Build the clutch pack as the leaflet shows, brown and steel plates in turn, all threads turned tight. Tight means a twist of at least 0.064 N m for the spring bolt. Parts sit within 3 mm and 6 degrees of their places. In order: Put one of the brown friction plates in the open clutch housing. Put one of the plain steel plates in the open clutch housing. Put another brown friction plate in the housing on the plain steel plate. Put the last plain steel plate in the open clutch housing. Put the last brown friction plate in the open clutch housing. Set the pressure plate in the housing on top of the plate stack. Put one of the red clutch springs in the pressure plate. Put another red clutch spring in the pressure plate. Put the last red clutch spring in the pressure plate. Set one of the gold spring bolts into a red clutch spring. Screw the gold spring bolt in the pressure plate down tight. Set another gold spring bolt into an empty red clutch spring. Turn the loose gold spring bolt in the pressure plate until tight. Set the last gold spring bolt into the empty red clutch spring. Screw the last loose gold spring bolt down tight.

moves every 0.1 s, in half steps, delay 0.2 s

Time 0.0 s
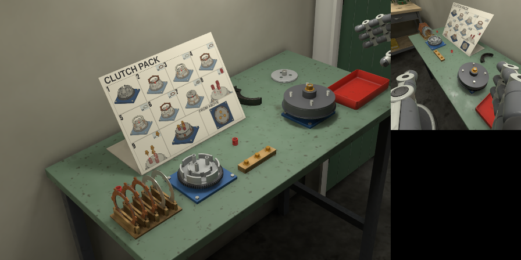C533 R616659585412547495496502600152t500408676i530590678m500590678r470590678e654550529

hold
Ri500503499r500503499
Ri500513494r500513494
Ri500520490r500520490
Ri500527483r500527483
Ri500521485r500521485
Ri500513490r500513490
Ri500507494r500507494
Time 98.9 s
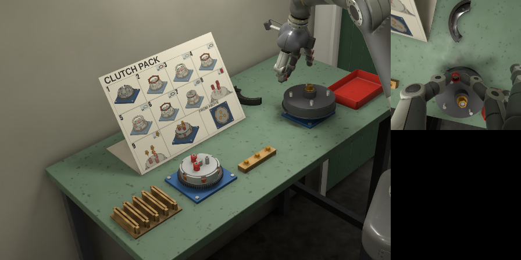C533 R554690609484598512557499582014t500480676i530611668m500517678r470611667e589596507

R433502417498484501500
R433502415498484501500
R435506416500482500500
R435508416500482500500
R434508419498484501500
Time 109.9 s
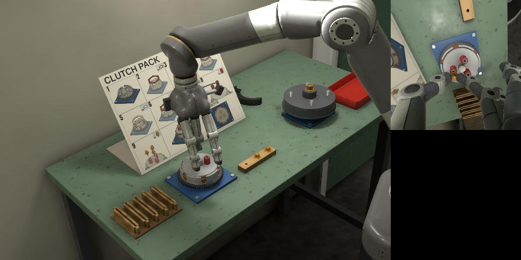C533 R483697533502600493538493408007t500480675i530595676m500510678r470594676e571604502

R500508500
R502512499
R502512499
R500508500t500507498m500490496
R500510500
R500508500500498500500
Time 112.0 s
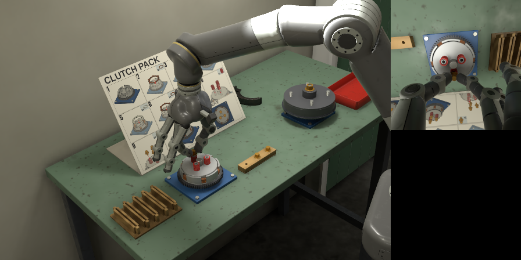C533 R483701533497600499407497463007t500480675i530595676m500511678r470594676e569604490

R503502503499604496500
R502504501499606498500e482514472
R502502501499608498500
R504502501499608498500t500507497m500490496r500501500
R504504499498608499500t500506497i500502499m500491496r500503499
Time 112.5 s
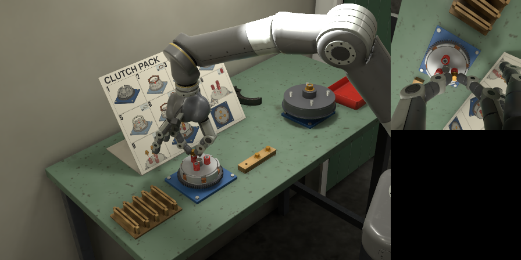C533 R483701534499600501418499557007t500481675i530595676m500511678r470594676e565607484

R504504499498610499500i500504498r500504498e476518467
R502504499499610498500t500504498i500505497m500493497r500505498
R501502498499610498500t500503499i500508496m500494498r500508496
R503502497498608501500i500509495r500509496
R501502498498608501500i500508496r500508496
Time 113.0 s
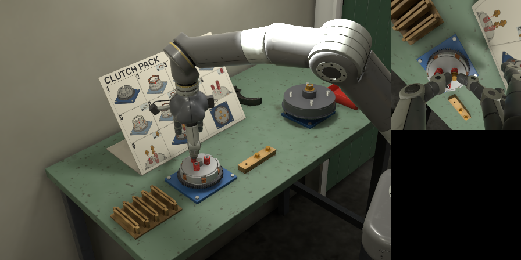C533 R483701535500600501509499600008t500480675i530599674m500512678r470599674e559611475

R501504496499610498500i500505497r500505497e472534460
R499504496499610498500i500503498r500503498
R499502496500608500500m500493498
R499504498500608500500i500502499
R499504498498598501500
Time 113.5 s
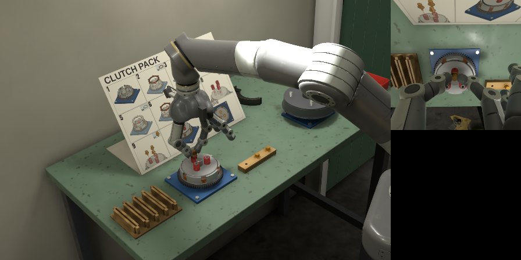C533 R484701534500600500591500542008t500481675i530609669m500512678r470609669e553620465

R498504499498558501500e480530479
R498504499500520500500
R498504499500502500500
hold
Rt500502499m500495498
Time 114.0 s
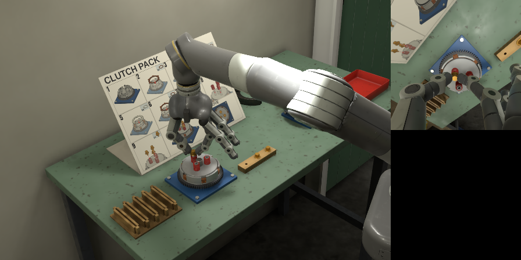C533 R484701534500600500599500485008t500481675i530610668m500512679r470610669e549626460

R498504499500494500500t500501500m500498500
R498504499500488500500t500499500m500501500
R498504499500476500500t500497500m500502500
R498504501500458500500t500496500m500504500
R501502502498426501500t500497500m500503500
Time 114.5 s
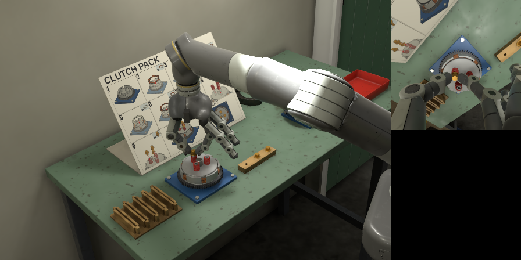C533 R484701534500600500600500495011t500480675i530610668m500514679r470610669e550625461

R501502502498398501500t500501500
R499500502500388500500t500503500
R498498501500388500500
R500498500500388500500
R501500502501386502500e524474533
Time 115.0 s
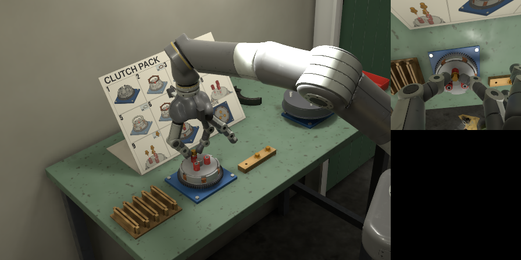C533 R483701534501600500573500568015t500479675i530610668m500517679r470610668e556615471

R498500501501386502500
R498500499500388500500
R500498500500390500500
R500500500500392500500
R499500498500392500500
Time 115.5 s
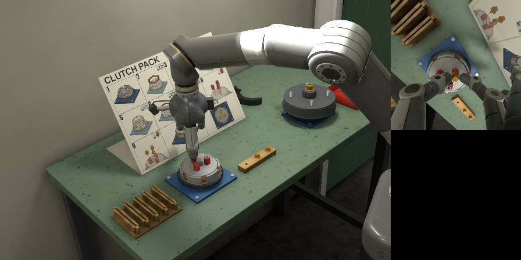C533 R483701534500600500464500593014t500480675i530610668m500517679r470610668e562608480

R500500500500392500500i500503498m500502500r500503498
R500500500500394500500e510494522
R500500500500394500500
R499500498499394498500
R500498500499396498500
